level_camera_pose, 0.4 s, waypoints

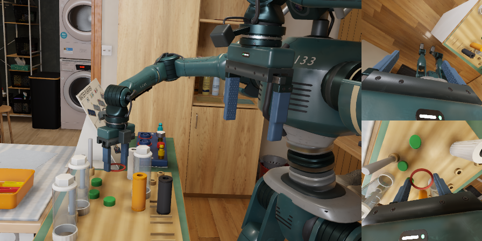R -167 412 1006, 0 100 0, 59 0 81, 58. L 123 140 558, 0 100 0, -43 0 90, 110. Base. Camera 515, 2 25 97, 100 -7 0
R458603501500600500559500581058 L531535389500600500457500590110 B500500500

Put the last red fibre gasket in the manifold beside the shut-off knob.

R461592518500600501565499576048
